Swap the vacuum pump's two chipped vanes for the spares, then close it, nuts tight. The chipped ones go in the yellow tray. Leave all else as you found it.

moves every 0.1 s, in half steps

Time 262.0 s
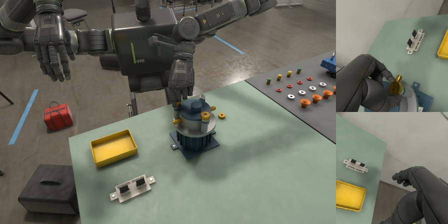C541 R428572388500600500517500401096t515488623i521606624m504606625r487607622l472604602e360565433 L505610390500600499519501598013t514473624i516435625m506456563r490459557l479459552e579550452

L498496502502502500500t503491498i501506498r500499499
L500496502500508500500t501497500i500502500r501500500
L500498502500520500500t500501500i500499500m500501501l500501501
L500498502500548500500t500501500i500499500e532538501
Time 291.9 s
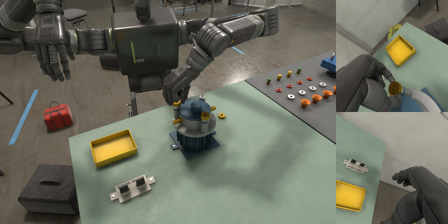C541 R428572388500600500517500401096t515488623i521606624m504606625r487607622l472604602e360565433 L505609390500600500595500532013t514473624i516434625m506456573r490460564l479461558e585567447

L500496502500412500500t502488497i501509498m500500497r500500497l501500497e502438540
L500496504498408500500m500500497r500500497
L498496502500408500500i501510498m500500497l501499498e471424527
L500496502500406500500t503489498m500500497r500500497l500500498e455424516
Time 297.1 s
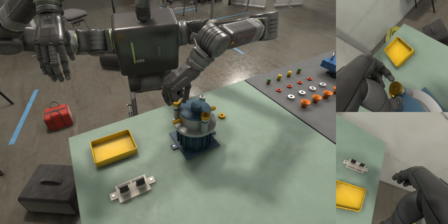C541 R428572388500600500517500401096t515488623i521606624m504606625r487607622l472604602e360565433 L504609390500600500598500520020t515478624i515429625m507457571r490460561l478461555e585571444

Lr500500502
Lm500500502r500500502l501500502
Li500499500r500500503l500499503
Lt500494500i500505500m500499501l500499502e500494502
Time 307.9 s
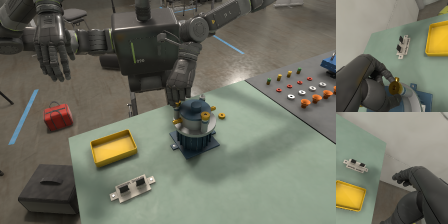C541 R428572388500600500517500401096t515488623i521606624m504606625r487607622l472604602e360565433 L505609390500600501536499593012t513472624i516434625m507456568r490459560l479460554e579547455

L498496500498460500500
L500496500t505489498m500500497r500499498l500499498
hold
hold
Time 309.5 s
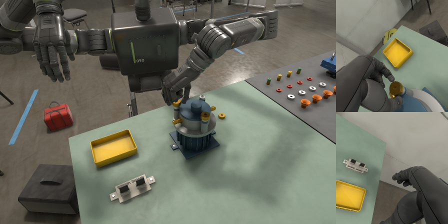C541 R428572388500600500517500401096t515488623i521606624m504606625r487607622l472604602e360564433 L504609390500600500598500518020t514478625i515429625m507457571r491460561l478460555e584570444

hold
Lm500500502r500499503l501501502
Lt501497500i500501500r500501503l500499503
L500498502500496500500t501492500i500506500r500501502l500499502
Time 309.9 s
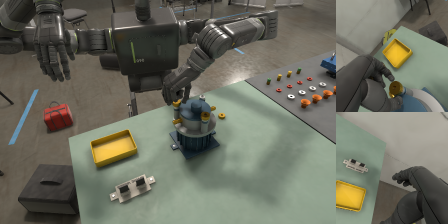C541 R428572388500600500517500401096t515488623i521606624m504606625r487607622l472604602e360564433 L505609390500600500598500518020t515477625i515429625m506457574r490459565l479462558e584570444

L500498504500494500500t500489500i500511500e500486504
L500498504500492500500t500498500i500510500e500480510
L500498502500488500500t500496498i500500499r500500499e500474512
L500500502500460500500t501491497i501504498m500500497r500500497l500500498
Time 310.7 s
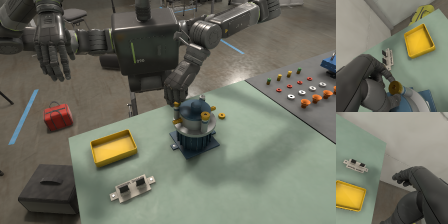C541 R428572389500600500517500401096t515488623i521606624m504606625r487607622l472604602e360565433 L505609390500600500572500569012t513472624i515434625m507457570r490460562l479461556e585555453

L498496502500408500500m500500497r500500497l500500498e455428514
L498498502500408500500m500500497r500500497l500500498e467480483
L498496502500434500500e485518467
L498498500498468500500t504489497i501510497m500500497r500499498l500499498
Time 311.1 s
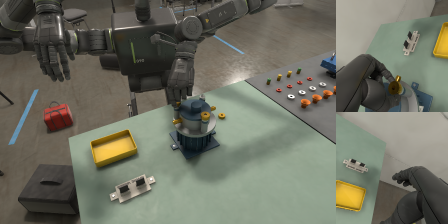C541 R428572388500600500517500401096t515488623i521606624m504606625r487607622l472604602e360565433 L505609390500600500523500597012t513472624i515434625m507456566r490460559l479460554e579549453

hold
hold
Li501508498m500499498r500499499l500499499
L498496502500502500500t503492499i501505499m500499499
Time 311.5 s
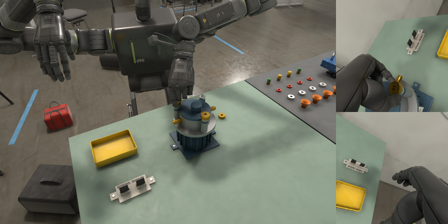C541 R428572388500600500517500401096t515488623i521606624m504606625r487607622l472604602e360564433 L505609390500600500520500598013t513473624i515435625m507456563r490459557l478459552e579550452

L498496502500510500500t500499500i500501500m500500501r500501500l500501500
L498496502500528500500t500501500i500499500r500501501l500501501
L500498500502558500500t500501500i500499500e534546499
L502498500502582500500t500502500i500498500
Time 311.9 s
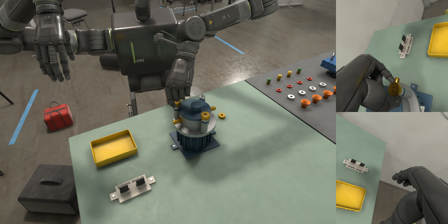C541 R428572388500600500517500401096t515488623i521606624m504606625r487607622l472604602e360565433 L504609390500600500544499590016t513475625i515433625m507456565r490460558l478460553e582553452

L504500500500592500500t500502500i500498500
L502498500498596500500t500502500i500498500e523572479
L500498502500598502500t501503500m500501502r500500501l501500501
L502498502502602502500t501502500i500499500m500501505r500500503l501501504
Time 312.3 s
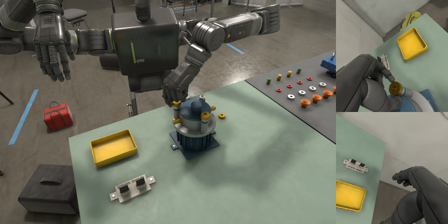C541 R428572388500600500517500401096t515488623i521606624m504606625r487607622l472604602e360565433 L504609390500600500590500544019t514478625i515431625m507457566r490460559l479460553e587567448

L500498502500580502500t501500500i500499500m500500506r500501504e479522467
L500498502498542502500i500499500m499499506l500500503
L500496504i500499500m500500502r500500502l500500503
Lt501500500m500500502r500500502l500500502
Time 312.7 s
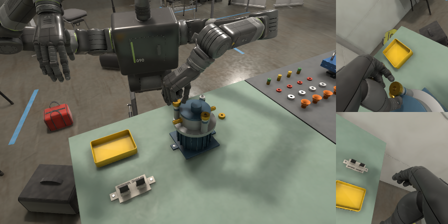C541 R428572388500600500517500401096t515488623i521606624m504606625r487607622l472604602e360564433 L504609390499600500598501518020t514478625i515429625m506457572r491460562l479460557e584570444

Lm500500502r500500502l500500502
Lt501495500i500503500r500499503
L502498500500498498500t500489499i500508500
Re500500500 L502498502500494498500t500496499i500505500e498486504
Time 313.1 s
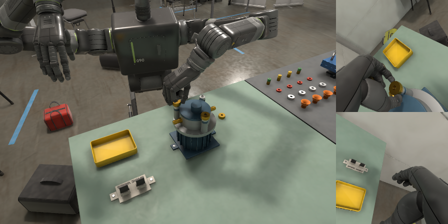C541 R428572388500600500517500401096t515488623i521606624m504606625r487607622l472604602e360564433 L505609390500600500598500519013t515473625i515433626m506457574r491460566l478460559e584570444

L500498502500490500500t500495498i500503499m500500499r499500499l500500499e500478510
L500498502500480500500t500491498i501506498m500500497r499500497l500500497
L500498502500450500500t501489497i501508497l501500497
L500496502500422500500i501507498m500500497r500500497
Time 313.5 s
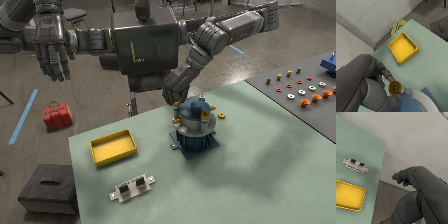C541 R428572388500600500517500401096t515488623i521606624m504606625r487607622l472604602e360564433 L505609390500600500594499534012t514473624i515434625m506457571r490460563l478460557e585564448

L502496504498408500500t502488497i501508498m500500497r500500497l501499498e498432544
L500496502498408500500m500500497l501499498
L498496502500410500500i501509498m500500497r500500497l500500498e465426525
L498496502500408500500t503489498m500500497l500500498e460442506
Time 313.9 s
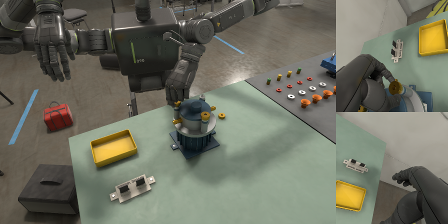C541 R428572388500600500517500401096t515488623i521606624m504606625r487607622l472604602e360565433 L505609390500600500550499586012t514472624i515434625m507457567r490460560l479460554e582550455

L498496502500414500500m500500497r500499497l500500498e475494477
L498496500498444500500e491518472
Lm500499498r500499498l500499498
L500496502500494500500
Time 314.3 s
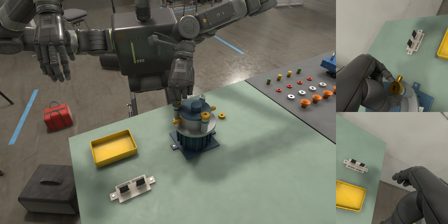C541 R428572388500600500517500401096t515488623i521606624m504606625r487607622l472604602e360565433 L505609390500600500520500598013t515473624i515435625m507456564r490459557l478459552e579550452

hold
Lt502487497i501508498m500499499r500499499
Lt502488497
L500498500500506500500t501494499i500504499
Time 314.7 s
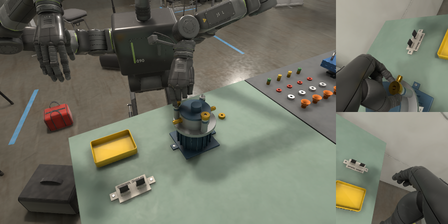C541 R428572388500600500517500401096t515488623i521606624m504606625r487607622l472604602e360564433 L505609390500600500519500598013t515473624i515434625m507455563r490458556l478459551e579550452

L500498500500514500500t500501500i501500500m500501501r500501501
L500498502500536500500i500499500
L500498502500566500500t500501500i500498500e536546501
L502498502500586500500t501501500i500498500
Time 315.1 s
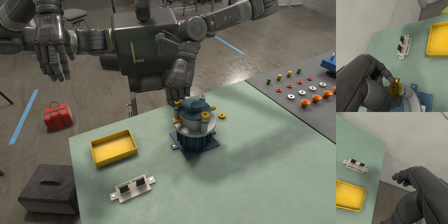C541 R428572388500600500517500401096t515488623i521606624m504606625r487607622l472604602e360564433 L504609390501600500549500587016t514475625i515433625m507456564r490459557l478459551e583554452

L502498502500594502500t501502500i500497500e531570485
L502498502500596502500t500502500i500499500
L502500502500600500500e502572460
L502500502500600500500t500502500i500499500m500500503r500500502l500501501e484546457
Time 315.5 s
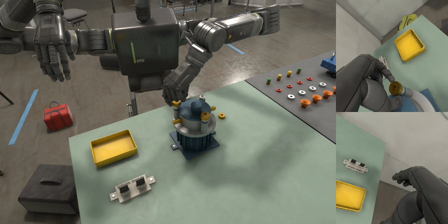C541 R428572388500600500517500401096t515488623i521606624m504606625r487607622l472604602e360564433 L505609390500600500592500539019t515477625i515431625m507456564r490459557l478459551e587567448

L500498502500570502500t500501500m500500506r500501504l501502505
Lm500500506r500502504l500501504
Lm500500506r500500506
Li500499501m500500502r500499504l500500502
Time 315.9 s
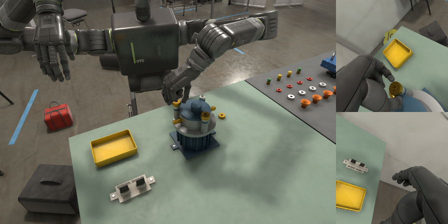C541 R428572388500600500517500401096t515488623i521606624m504606625r487607622l472604602e360564433 L504608390500600500598500518020t515478625i515429625m507456572r490460563l478460555e584570444

Lm500500502r500499503
Lt500493500i500504500m500500503r500500502l501501504
L500500502500496500500t500488500i500510500e500488502
L500498502500492500500t500497499i500504499e500484508
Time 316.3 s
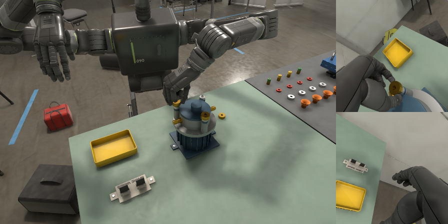C541 R428572388500600500517500401096t515488623i521606624m504606625r487607622l472604602e360564433 L505609390500600500598500520014t515473625i515433626m507456574r490460566l479461559e584570444

L500496502498490500500t501494498i501506498m500500499r500500499l500500499e502486508
L500498502500474500500t501489497i501509497m500500497r500500497l500500497
L502496502500440498500t501488497i501510498l501500497
L502494504500412500500t502487497m500500497r500500497l501499497
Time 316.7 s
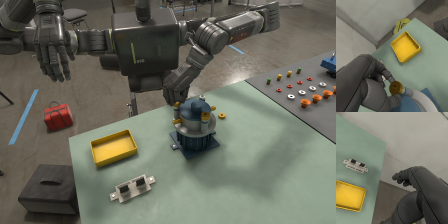C541 R428572388500600500517500401096t515488623i521606624m504606625r487607622l472604602e360565433 L505609389501600500589499546012t513473624i515435625m507456572r490460563l479461557e585565448

L500494504498404500500i501509498m500500497r500500497
L498494504498406500500t505489497i501510497m500500497l500500498e473418533
L500494502498408500500t506489497m500500497r500500497l500500498
L498496504500414500500e464456501
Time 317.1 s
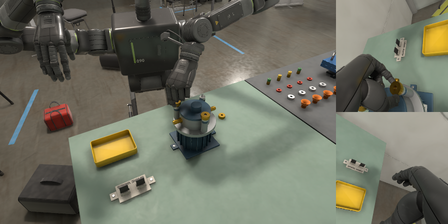C541 R428572388500600500517500401096t515488623i521606624m504606625r487607622l472604602e360564433 L505608389500600500551500586011t510472624i515435625m507456568r491460560l479460554e582549455

L496496504500418500500t508489498m500500497r500500497l500499498e481518463
L496496504500440500500e496550450
L498496502498468500500t510489498m500500497r499499498l500499498
hold
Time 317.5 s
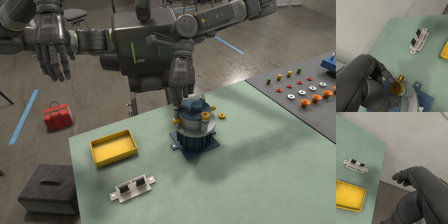C541 R428572388500600500517500401096t515488623i521606624m504606625r487607622l472604602e360564433 L505608390500600500512500599012t511473624i515435625m507456565r490459557l479459552e580553450

Li501508498m500499498l500499499
Lt509489497r500498499
L496498502502504500500t506493499i501505499r500499499
L496500502502510500500t501498500i500501500m500501501r500501500
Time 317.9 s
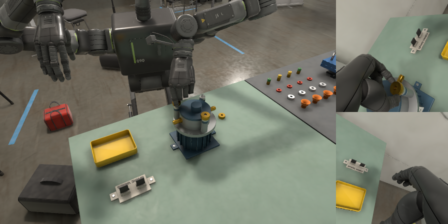C541 R428572388500600500517500401096t515488623i521606624m504606625r487607622l472604602e360564433 L505608390500600500514500599013t512473624i515435625m507455563r490458556l478458551e579553450

L496502502500526500500t500501500i500499500l500501500
L498502504500556500500t500501500i500499500e532542503
L500502502502584500500t501501500i500498500
L504500500502596502500t500502500i500498500e540568500
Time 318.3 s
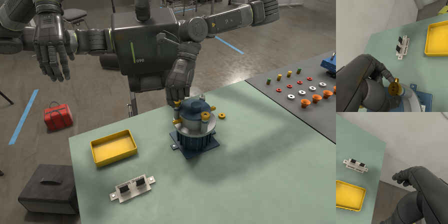C541 R428572388500600500517500401096t515488623i521606624m504606625r487607622l472604602e360564433 L504609390501600501552499585016t512475624i515433625m507456564r490460557l478459551e584559450

L502498500500600502500t500503500i500497500
L502498502500600502500i500499500e507566474
L500498502500602500500t501502500i500499500m500500504r500500502l501500501
L500498502500592502500t502501500i500499500m499500506r500499505l501501505
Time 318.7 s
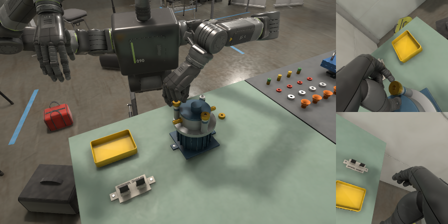C541 R428572388500600500517500401096t515488623i521606624m504606625r487607622l472604602e360564433 L505609390501600500594499534019t512478624i515431625m507456567r490460558l478460552e586571446

L500498502498556502500t503500500m499500506r500500505
Li500499500m500500505r500500503
Lm500501503r500500502l500500502
Lm500500502r500500502
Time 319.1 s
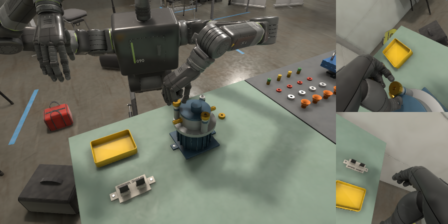C541 R428572388500600500517500401096t515488623i521606624m504606625r487607622l472604602e360564433 L504609390500600500598500518020t514478624i515429625m506457573r490459563l478460557e585574443

Lt501498500i500501500m500499502r500500504l500501503
Lt500492500i500507500m500499502e498488502
L500498502t500488500i500511500
Lt500496499i500504499m499500500
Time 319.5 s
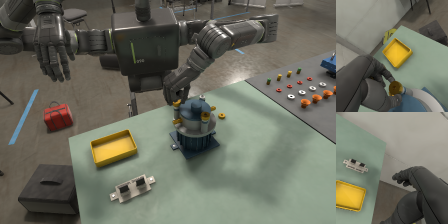C541 R428572388500600500517500401096t515488623i521606624m504606625r487607622l472604602e360565433 L505609390500600500598500518013t515473625i515433626m506456574r490460566l478461559e585573443

Lt501493498i501506498m500500497r500500497l501499498
Lt502489497i502509497
L500496502m500500497r500500497l501499497
Lt501488497i501510497m500500497r500500497
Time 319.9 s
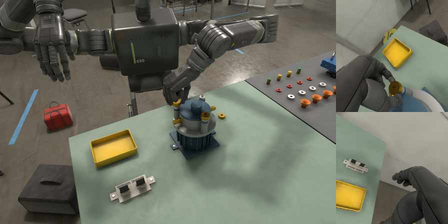C541 R428572388500600500517500401096t515488623i521606624m504606625r487607622l472604602e360565433 L505609390500600500598500518013t515473624i516434625m506456571r490460563l479460556e585573443

Lm500500497r500500497l500500498
L500496502500498500500m500500497r500500497l500500498e498490502
L500496502500496500500m500500497r500500497l500500498e498484504
L500496502500494500500e500484506
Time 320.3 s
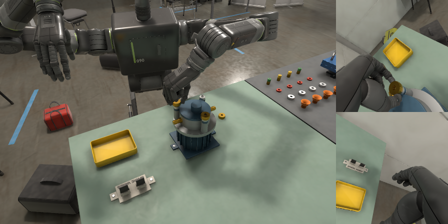C541 R428572388500600500517500401096t515488623i521606624m504606625r487607622l472604602e360564433 L504609390500600500598500520013t514473624i515434625m506456567r490460559l479460554e584571444

L500496502500490500500t502488497m500500497r500499497l500499498e504482508
L500496502500464500500e507460526
L502496502500434500500m500500497l500499498
L502496504500414500500e506440542
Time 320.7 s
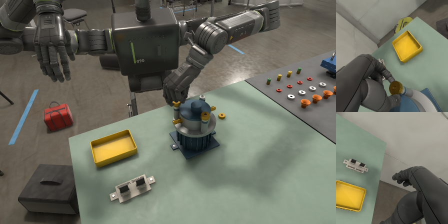C541 R428572388500600500517500401096t515488623i521606624m504606625r487607622l472604602e360565433 L505609389500600500588500548012t512472624i515435625m507456564r490459557l478459551e586564449

L500496506500408500500t504488497m500499498r499499499l500499499
L498496506498406500500e477426529
L500496504498406500500t508488497m500499500r500498499
L498498504500408500500e460456494
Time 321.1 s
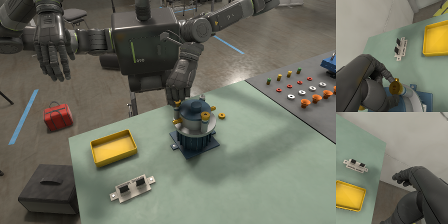C541 R428572388500600500517500401096t515488623i521606624m504606625r487607622l472604602e360564433 L505609390500600500543500590012t510471624i515434625m507455562r490457556l478458551e582550455

L498498502500428500500e475498475
Lt510489498i501510498
L500498500498488498500
L500498502500498498500
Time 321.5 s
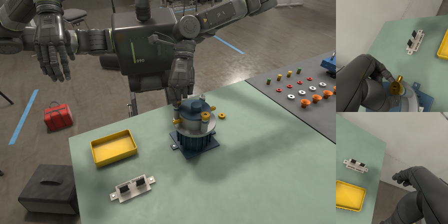C541 R428572388500600500517500401096t515488623i521606624m504606625r487607622l472604602e360564433 L505609390500600500520500598013t513473624i515435625m507455563r490457556l478458551e579550452

hold
hold
L500498502500500500500
hold
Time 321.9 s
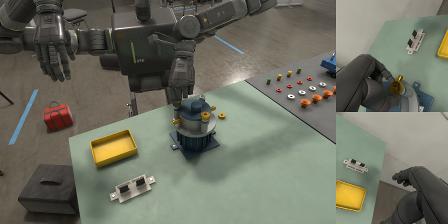C541 R428572388500600500517500401096t515488623i521606624m504606625r487607622l472604602e360564433 L505608390500600500520500598013t513473624i515435625m507455563r490457556l478458551e579550452

hold
hold
L496498502500508500500t506490498i501507499
L496498502500520500500t502496499i500503499
L496500502500548500500t500501500i500499500
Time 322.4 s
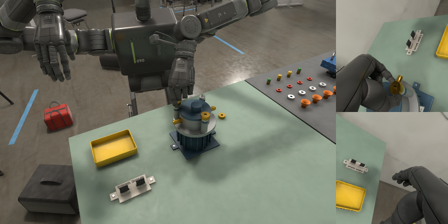C541 R428572388500600500517500401096t515488623i521606624m504606625r487607622l472604602e360564433 L505608390500600500523500597013t513473624i515434625m507455563r490457556l478458551e580550452

L496500502500576500500t500501500
L498500502500594500500t500502500i500499500e540570492
L502498502500596500500t500502500i500498500
L504500500500598500500t500503500i500496500
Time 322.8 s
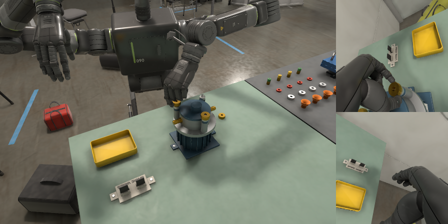C541 R428572388500600500517500401096t515488623i521606624m504606625r487607622l472604602e360564433 L504609390501600500573500569017t514476625i515432625m507455563r490457556l478458551e586561451

L502498500500602500500i500498500e496566458
L500498502500588502500i500498500m500501505r500502504l500502504
L500498504500554502500t501500500m500501506l500501503
Lm500500506r500502507l501502505
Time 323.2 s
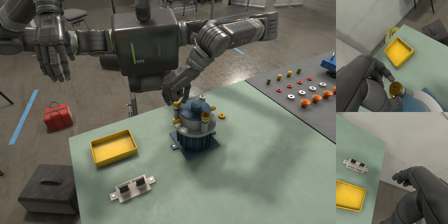C541 R428572388500600500517500401096t515488623i521606624m504606625r487607622l472604602e360565433 L504609390500600500598500519020t514478625i515429625m507456567r490459559l478460554e585571444

L502498504500504500500m500500506r500500504l500500503
Lt501500500m500500502r500500504l500500503
Lm500500502l500500502
Lt500498500i500501500m500500503r500501503l501501503e496490500
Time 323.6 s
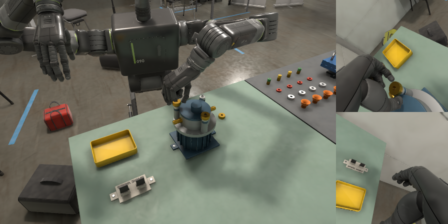C541 R428572388500600500517500401096t515488623i521606624m504606625r487607622l472604602e360565433 L505608390500600500598500518020t515478625i515429625m507456571r490459564l478460557e584572444

Lt500492500i500507500
L500498502t500489500i501512500
Lt501495499i501504499m499500500
Lt501492498i501506498m500500497r500500497l500500498e498494500
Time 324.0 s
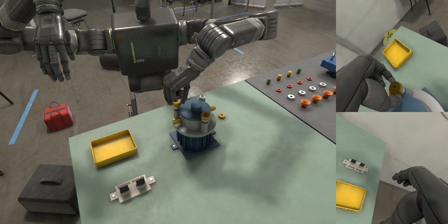C541 R428572388500600500517500401096t515488623i521606624m504606625r487607622l472604602e360564433 L504609390500600500598500518013t514473625i515434626m506456574r490460566l479461560e584570444

Lt501489497i501509497l501500497
Lm500500497r500500497
Lt501488497i501511497m500500497r500500497l501499497
Lm500500497
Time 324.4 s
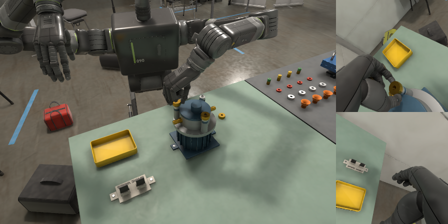C541 R428572388500600500517500401096t515488623i521606624m504606625r487607622l472604602e360564433 L505609390500600500598500518013t514473624i515434625m506456570r491460562l479461556e584569444

L500496502500498500500m500500497r500500497l500500498
L500496502500496500500t502488497m500500497r500500497l500500498
L500494502500494500500
L500494502500488500500m500500497r499499498l500499498
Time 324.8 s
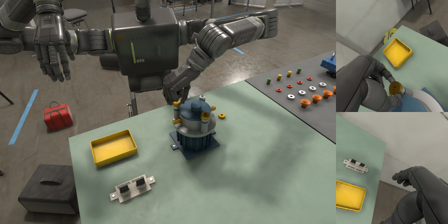C541 R428572388500600500517500401096t515488623i521606624m504606625r487607622l472604602e360564433 L505609390500600500598500520013t514473624i515434625m507456566r491460559l479460553e584569445

L500494502498462500500
L500494502498428500500m500500497r500499498l500499498
L500494504500406500500
L498494506500400500500e486420540
